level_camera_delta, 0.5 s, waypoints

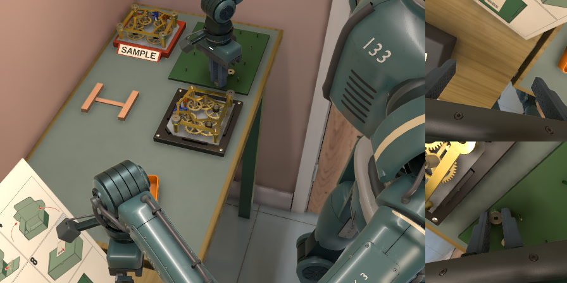R 28 915 1058, 2 100 -2, -67 3 74, 18. L -113 803 464, 0 100 0, 3 0 100, 110. Base. Camera 940, 1 73 68, 100 -1 0

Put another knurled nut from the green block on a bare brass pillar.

R495461495499421501482 L500500500 B500500500
